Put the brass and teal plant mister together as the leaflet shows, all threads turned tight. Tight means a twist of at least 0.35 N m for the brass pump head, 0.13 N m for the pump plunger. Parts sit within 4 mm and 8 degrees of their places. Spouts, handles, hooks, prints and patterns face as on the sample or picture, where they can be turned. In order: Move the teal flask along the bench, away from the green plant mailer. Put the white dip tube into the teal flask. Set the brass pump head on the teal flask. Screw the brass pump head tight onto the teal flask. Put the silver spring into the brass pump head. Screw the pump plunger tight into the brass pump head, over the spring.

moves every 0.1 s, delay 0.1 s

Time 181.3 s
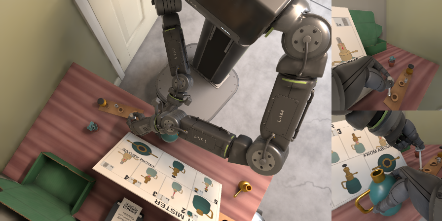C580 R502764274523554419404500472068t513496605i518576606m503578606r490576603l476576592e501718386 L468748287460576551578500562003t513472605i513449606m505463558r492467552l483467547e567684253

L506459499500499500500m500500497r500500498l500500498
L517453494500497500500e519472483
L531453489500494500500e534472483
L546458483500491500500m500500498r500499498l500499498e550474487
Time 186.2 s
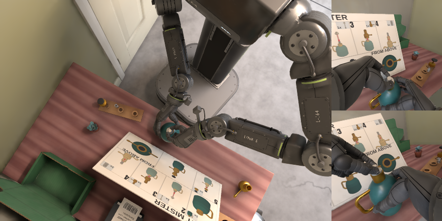C580 R502764274523554419404500472068t513496605i518576606m503578606r490576603l476576592e501718386 L503746274448577537560502580007t513474604i513446605m505463557r492466553l482467548e602678254

Lt500502500i500499500m500500502l500500501
hold
L500498501m500500502l500500501
L500495501m500500502r500500501
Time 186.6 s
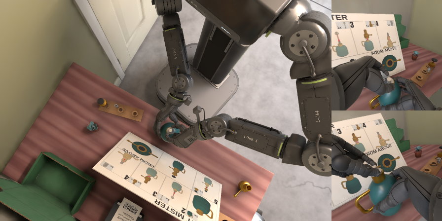C580 R502764274523554419404500472068t513496605i518576606m503578606r490576603l476576592e501718386 L503746274448577537560502580014t513479604i513442605m505463560r492466555l482467549e602678254

L500489501
L500482502m500500502l501500501
L499480502m500500501
L499482501
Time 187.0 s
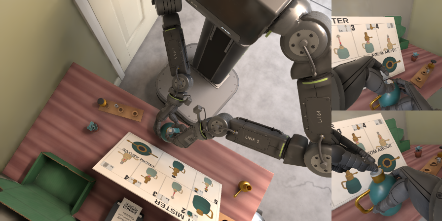C580 R502764274523554419404500472068t513496605i518576606m503578606r490576603l476576592e501718386 L504743274448577537560502580014t513479604i513442605m505464562r492466556l482467550e602676253

L499487501
hold
hold
hold
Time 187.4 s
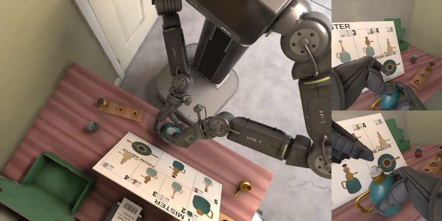C580 R502764274523554419404500472068t513496605i518576606m503578606r490576603l476576592e501718386 L503739274448577537560502580014t513479604i513442605m505464562r492466556l482467550e603674252

hold
hold
Lt500503501i500495501m500500504
Lt499512502i500485502m499497518r500503509l501502505
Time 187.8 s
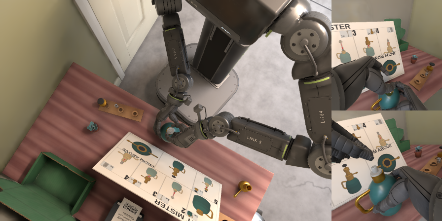C580 R502764274523554419404500472068t513496605i518576606m503578606r490576603l476576592e501718386 L503739274448577537560502580014t513479604i513442605m505464562r492466556l482467550e603674252

Lt500523501i502477501m498479536r499491534l501500521
Lt500526498i503478498m497459536r496467545l497480538
Lt500520497i505483497m499451524r498445534l492452533
Lm500470508r499452514l493447514
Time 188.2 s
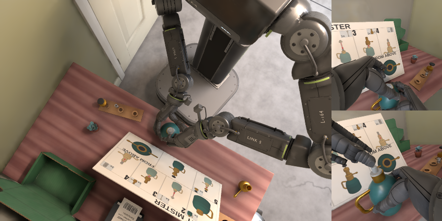C580 R502764274523554419404500472068t513496605i518576606m503578606r490576603l476576592e501718386 L503739274448577537560502580063t513503605i515418606m503436602r490449597l481460582e603674252

Li502494498m501483500r501478501l497466498
Lr501490498l500486494
Ll501494497
L502500501500500499500t500497501i500503500m500505500r500502499l501501501
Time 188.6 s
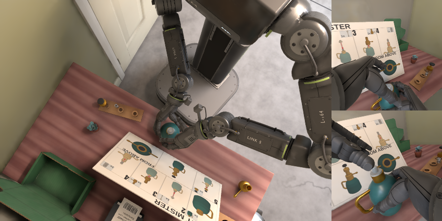C580 R502764274523554419404500472068t513496605i518576606m503578606r490576603l476576592e501718386 L503739274448577537560502580081t512510603i518414605m504412605r490413602l476415587e603674252

L506500498499500498500t500491501i500508500m500512500r500510500l501507504
L512500493498499497500t500489501i500509499m500513500r500512500l500508504e507490498
L523501484496498495500t500488500i500506499m500512500r500512500l500509504e514484498
L533502477494497492500t500489500i500508499m500512500r500512500l500510502e521478499
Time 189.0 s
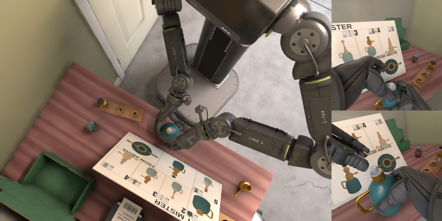C580 R502764274523554419404500472068t513496605i518576606m503578606r490576603l476576592e501718386 L506739272450579536559502580065t512501605i517424606m504423605r490422602l477420590e604673252

L543502470493496490500t500488500i500512500m500512500r500512500l500510501e527473502
L550503466492496488500t500489500m500505500r500505500l500505500
L553503463492496487500t500496500i500505500m500504500r500504500l500504500
L554504463492496487500t500497500i500502500l500504500
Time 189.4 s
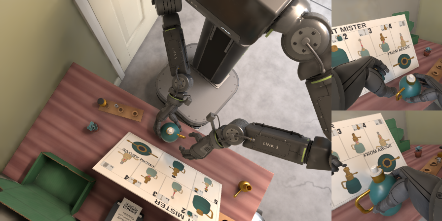C580 R502764274523554419404500472068t513496605i518576606m503578606r490576603l476576592e501718386 L517740264456585529557502582042t512489605i517434605m504435605r490434602l477431592e612665252

L554503462492496486500t501496500i500503500
L554503462492496486500t500501500i500501500l500501500
L555503462492496486500t500499500
L555504462492495486500
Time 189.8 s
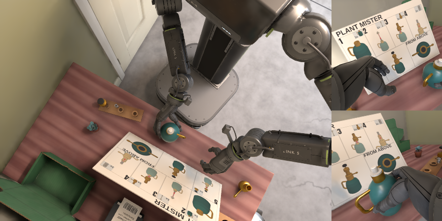C580 R502764274523554419404500472068t513496605i518576606m503578606r490576603l476576592e501718386 L537742249470594518553501585036t513486605i517437605m504436605r490435602l477434592e621656256

L555504462492495486500
L554504462492496486500
L554504461492496486500
L553504462493496486500
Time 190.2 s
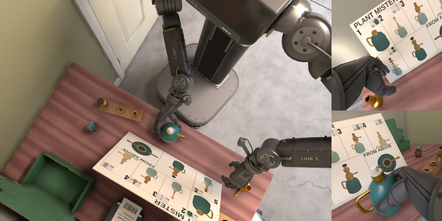C580 R502764274523554419404500472068t513496605i518576606m503578606r490576603l476576592e501718386 L555743236483598509549500587036t512485605i517437605m504436605r490435602l477434592e628650260

L550504465493496487500
L542506470494496489500
L530508479496497492500
L517509488
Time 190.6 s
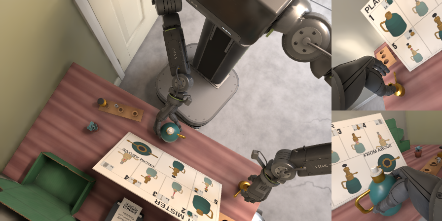C580 R502764274523554419404500472068t513496605i518576606m503578606r490576603l476576592e501718386 L571745225497600501545500589036t512485605i517437605m504436605r490435602l477434592e631646262

L508507495499499497500
hold
hold
hold
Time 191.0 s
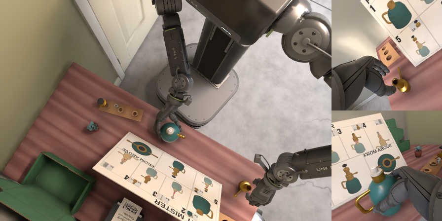C580 R502764274523554419404500472068t513496605i518576606m503578606r490576603l476576592e501718386 L575748222500600500544500590036t512485605i517437605m504436605r490435602l477434592e630647262

hold
Rt500545496i499474498m501487499r501493500
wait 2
L499505501
L499513501
L499521501
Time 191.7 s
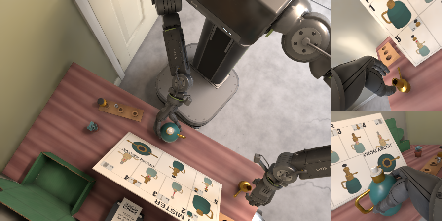C580 R502764274523554419404500472068t513496605i518576606m504578606r490577603l476576592e501718386 L575749222500600500544500590036t512485605i517437605m504436605r490435602l477434592e630647262

L499526501
L499525501
L499520502
L500512502
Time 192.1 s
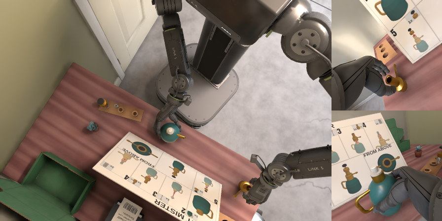C580 R502764274524554419404500472068t513496605i518576606m504578606r490577603l476576592e501718386 L574756222500600500544500590036t512485605i517437605m504436605r490435602l477434592e627652259

hold
hold
hold
hold
hold
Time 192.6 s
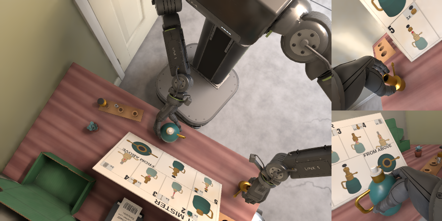C580 R502764274524554419404500472068t513496605i518576606m504578606r490577603l476576592e501718386 L574759222500600500544500590036t512485605i517437605m504436605r490435602l477434592e626654259

hold
Lt500494500i500506500m500505500r500505500l500506500
Lt500489500i500511500m500511500r500511500l500511500
Lt501489498i500505499m500502500r500507500l500506500
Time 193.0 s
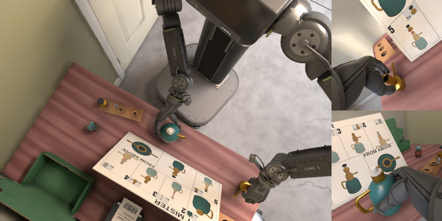C580 R502764274524554419404500472068t513496605i518576606m504578606r490577603l476576592e501718386 L574759222500600500544500590031t513483605i517439605m504439605r490438602l477437592e626654259

Lt500499500i500501500m500501500r500501500l500501500
Lt500501500i500503500m500503500r500503500l500503500
Rt501545496m499487499 Lt501487496i500509498m500506498
Lt503470487i499517494m500509497
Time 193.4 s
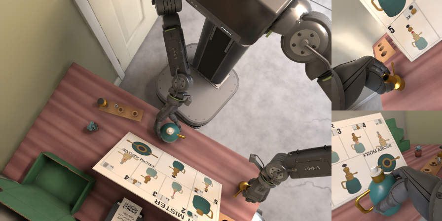C580 R502764274524554419404500472068t513496605i518576606m504578606r490577603l476576592e501718386 L574759222500600500544500590020t513477604i517445605m504444605r490444602l476443592e626654259

Lt504466483i499518492m500509496r500504500l500504500
L500496501t504470486
L500490501t504473487i500519492m501510496r500504500l500503500
L498480502500501500500t504475489i500519493
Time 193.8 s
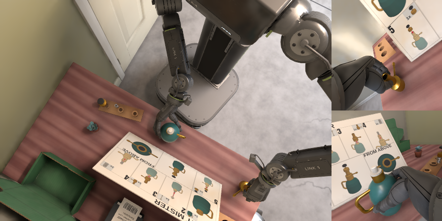C580 R502764274523554419404500472068t513496605i518576606m503578606r490577603l476576592e501718386 L574759223500600500544500590014t513472603i517445605m503445604r490448602l476447592e626654259

L495468504t503478490i500517494m501509497
L485462511500503500500t503481492i500514495m500508497
L471462521500506500500i500513496m500507498
L457467532500509500500t502483494i499512497
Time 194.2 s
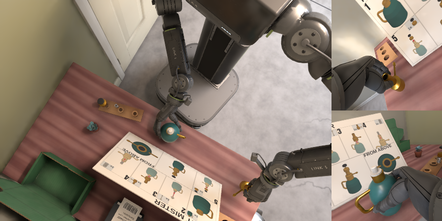C580 R502764274523554419404500472068t513496605i518576606m503578606r490577603l476576592e501718386 L572749224500600500545500589014t513472603i518446605m503445605r490451602l476448592e629649261

L448472538500511500500t502486495m501506498
L444476541500511500500t502488496i499510497
L442478542500512500500t501491497i500508497m500504498
L442478543500512500500t501493498i500507498e477515484
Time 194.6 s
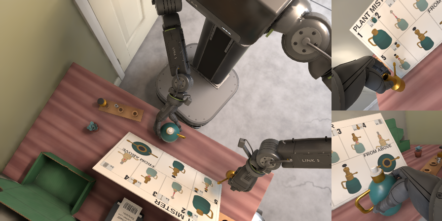C580 R502764274523554419404500472068t513496605i518576606m503578606r490577603l476576592e501718386 L556740235500600500555500583015t513473604i518446606m504445605r490451602l476449592e628649260

L442478543500512500500e473515481
L442478543500512501500t501488497i499508498e467515479
L442478543500512500500t502486496i499509497m501504499
L442478543500512500500t502485495
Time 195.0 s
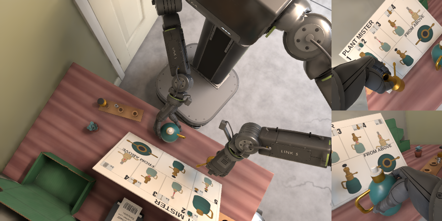C580 R502764274523554419404500472068t513496605i518576606m503578606r490577603l476576592e501718386 L537734249500600500566500576015t512474604i518446605m503446604r490451602l476449592e620654254

L442478543500512500500i499511496m501506498r500501500l501502500
L442478543500512500500t502486496i499511497
L443479543500512500500i499510497m500506498
L446483541500511501500e440515487
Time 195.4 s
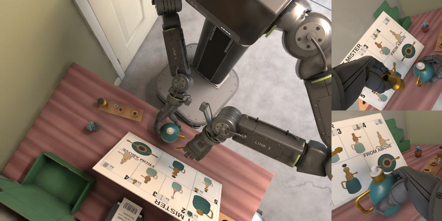C580 R502764274523554419404500472068t513496605i518576606m503578606r490577603l476576592e501718386 L519727262500600500575500566015t512474604i517447605m504446605r490452602l477450592e605661248

L451491537500510501500t502488496i500508497
L463500529500508500500t501490497i500507498m500504499
L478509518t501491497i500506498
L490512509t501492498m500503499
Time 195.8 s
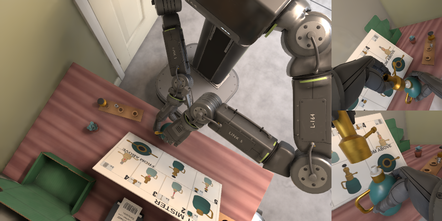C580 R502764274523554419404500472068t513496605i518576606m503578606r490577603l476576592e501718386 L504725273500600499582500558015t513474604i518447605m503446605r490452602l477450592e586666244

hold
hold
L500501501500500501500
hold
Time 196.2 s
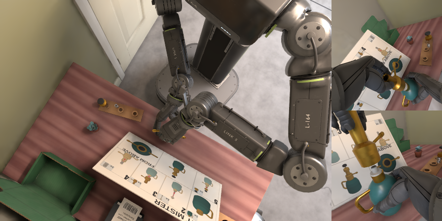C580 R502764274523554419404500472068t513496605i518576606m503578606r490577603l476576592e501718386 L503728274500600500582500557016t513475604i518447605m503446605r490452602l477450592e583668245

hold
L500499502
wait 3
L499501503500495499500
L499504504500490499500
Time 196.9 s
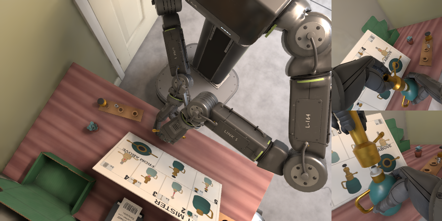C580 R502764274523554419404500472068t513496605i518576606m503578606r490577603l476576592e501718386 L503728274500600500582500557016t513475604i518447605m503446605r490452602l477450592e583668245

L499507505500489499500
L500509504500491499500
L500510503
L500512502
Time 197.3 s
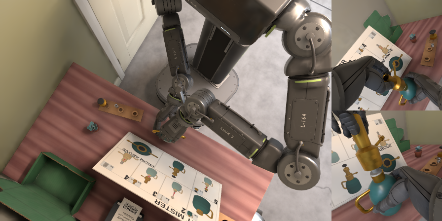C580 R502764274523554419404500472068t513496605i518576606m503578606r490577603l476576592e501718386 L503730275501600500576499565016t513475604i518447605m503446605r490452602l477450592e581671246

L500512501
L500511501
L500508501500502500500
L500504501500505500500
